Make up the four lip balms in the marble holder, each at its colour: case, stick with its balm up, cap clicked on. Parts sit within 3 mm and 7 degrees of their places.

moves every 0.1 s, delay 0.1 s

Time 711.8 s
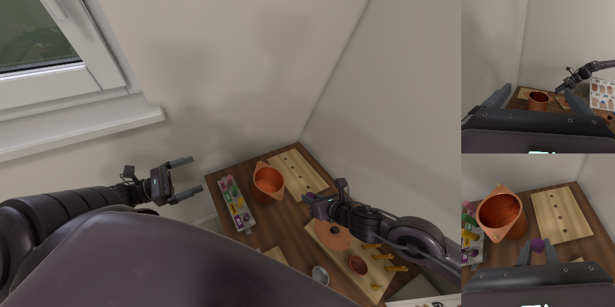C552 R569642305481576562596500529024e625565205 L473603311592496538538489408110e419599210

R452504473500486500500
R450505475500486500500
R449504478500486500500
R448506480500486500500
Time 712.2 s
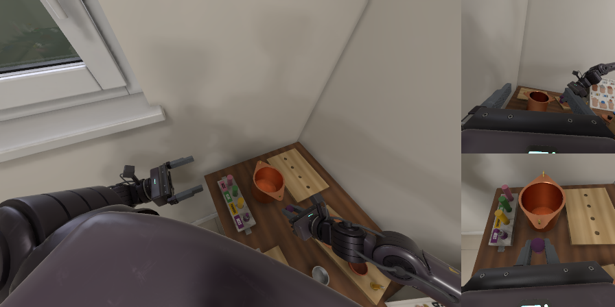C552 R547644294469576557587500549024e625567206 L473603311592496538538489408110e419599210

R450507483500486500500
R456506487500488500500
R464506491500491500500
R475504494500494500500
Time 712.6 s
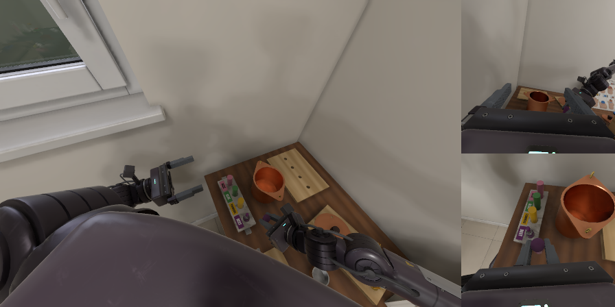C552 R527647288458576549576500565024e623576215 L473603311592496538538489408110e419599210

R485502496500497500500e497505513
R494501498e499501507
hold
R500500499
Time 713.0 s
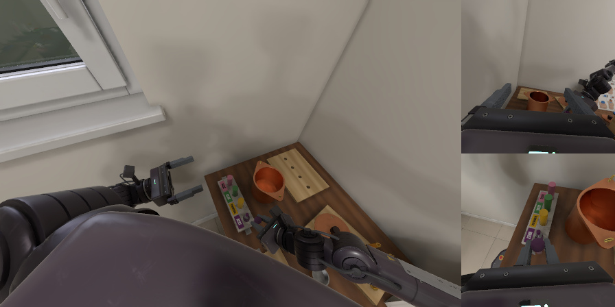C552 R521648287456576548573500568024e621580221 L473603311592496538538489408110e419599210

hold
hold
hold
R501500499
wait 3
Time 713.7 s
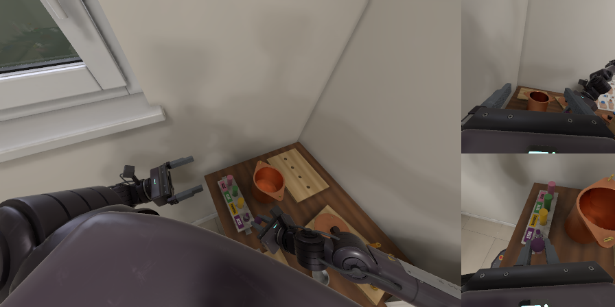C552 R522648287456576548574500568024e621580221 L473603311592496538538489408110e419599210

R495500505
R489501511
R486502515
R486502515
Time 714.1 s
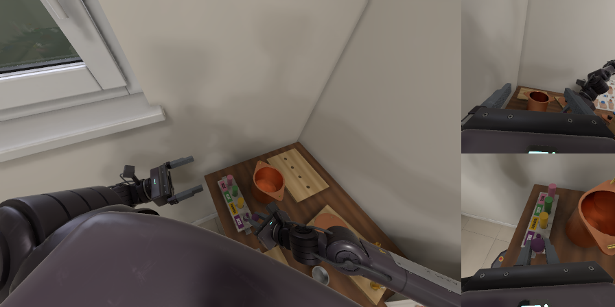C552 R519648290456576548573500568024e620582225 L473603311592496538538489408110e419599210

R488502511
R491502507
R495502504
R498502501
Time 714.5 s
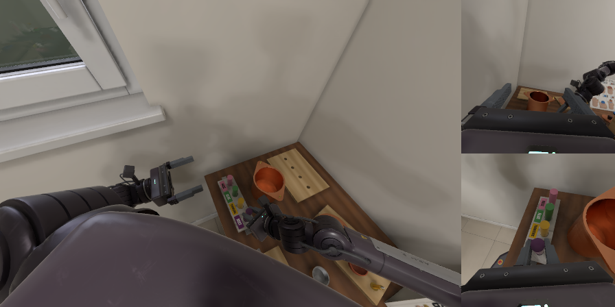C552 R514650295456576548573500568024e616585232 L473603311592496538538489408110e419599209

R500507500
R500512499
R500514499
R500514499
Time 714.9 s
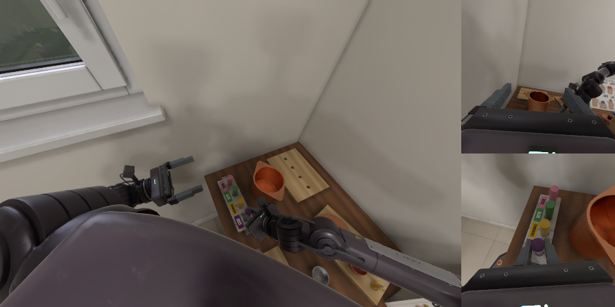C552 R514654295457576548573500568024e615587232 L473603311592496538538489408110e419599209

R500512499
R500509499
R500508499
R500507499
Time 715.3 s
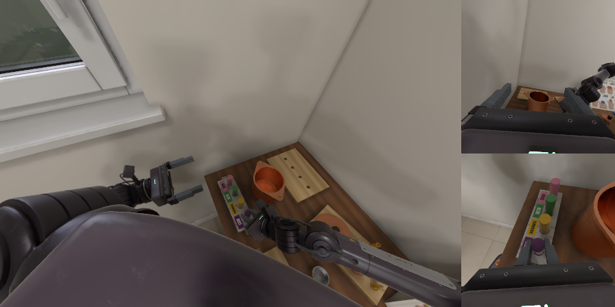C552 R514659295457576548574500568024e615589232 L473603311592496538538489408110e419599210

R500504499
hold
hold
R500505499
R500508499
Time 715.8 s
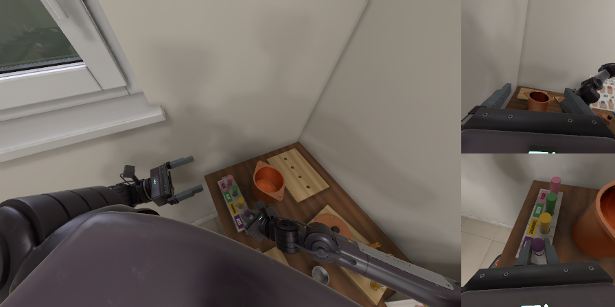C552 R514660295456576548573500568024e614589232 L473603311592496538538489408110e419599210

R500510499
R500512499
R500513499
R500511500
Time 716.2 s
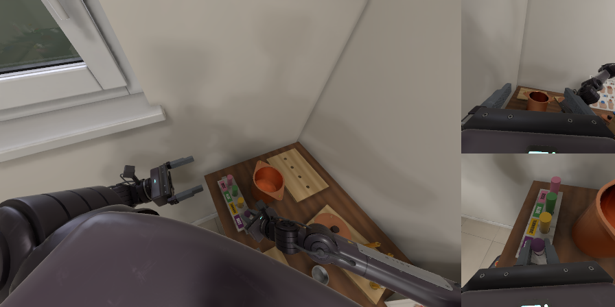C552 R514660296456575549574499568024e614590232 L473603312592496538538489408110e419599211

R500507500
R500503500
R500502499
hold
hold
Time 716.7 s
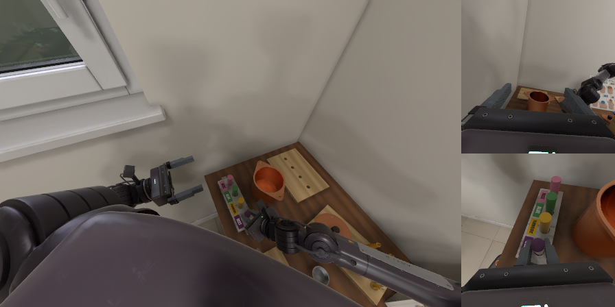C552 R514660295456576548573500568024e614589231 L473603311592496538538489408110e419599210

R500502499500500500511
hold
hold
hold
R500498499
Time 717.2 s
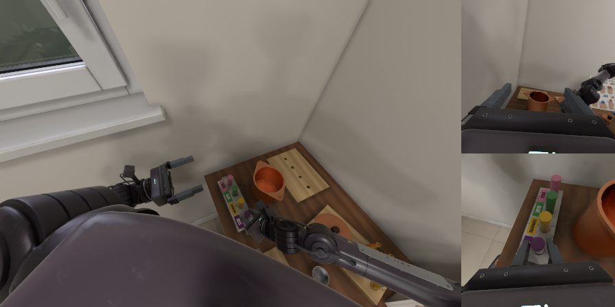C552 R514661295456576548574500568035e614590231 L473603311592496538538489408110e419599210

R500493499
R500487500
R500478500
R501470500
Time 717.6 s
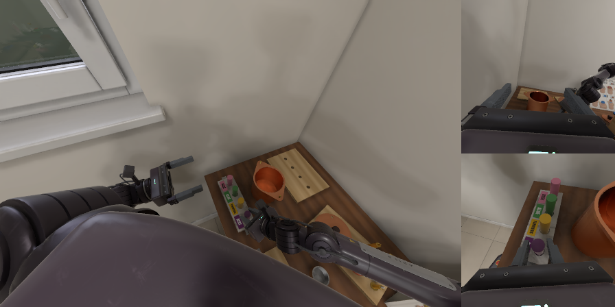C552 R514658295456576548574500568035e615589232 L473603311592496538538489408110e419599210

R505464504500499500500
R509462508
R514463512
R517466515e508475508
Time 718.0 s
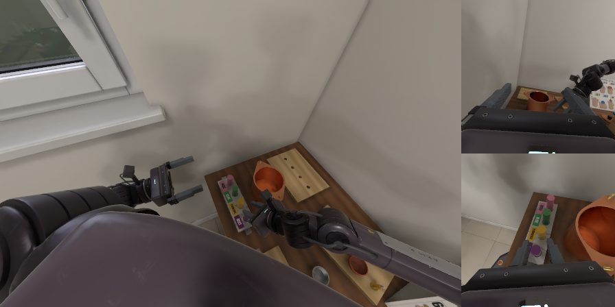C552 R516643297456576548573500568035e618582233 L473603311592496538538489408110e419599210

R517472515e506478506
R514478512
R510485508
R506491505500501500500
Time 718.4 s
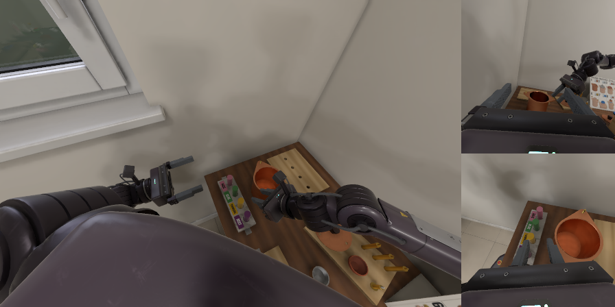C552 R523630304456576547573500568035e621573235 L473603311592496538538489408110e419599209

R503496502
hold
hold
hold
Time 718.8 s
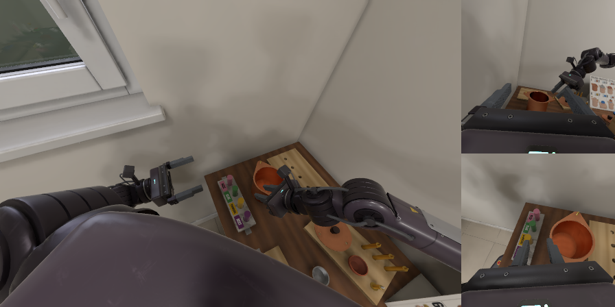C552 R525628305456576548573500568035e621572235 L473603311592496538538489408110e419599209

hold
hold
hold
hold
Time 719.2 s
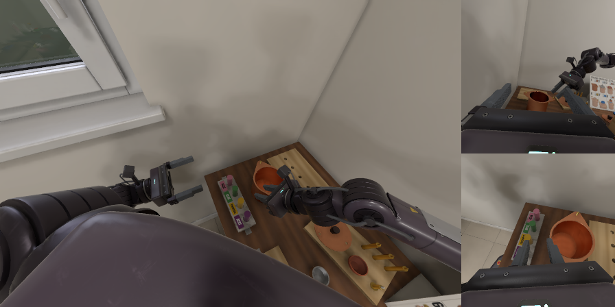C552 R525628305456576548573500568035e621572235 L473603311592496538538489408110e419599209

hold
hold
hold
hold
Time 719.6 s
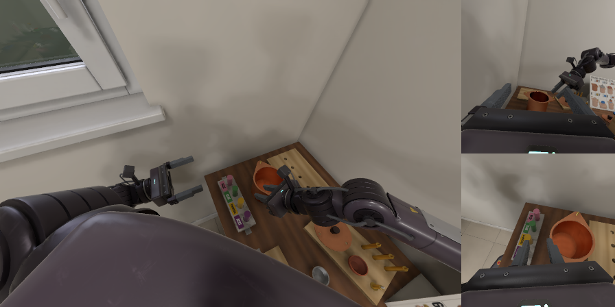C552 R525628305456576548573500568035e621572235 L473603311592496538538489408110e419599209

done
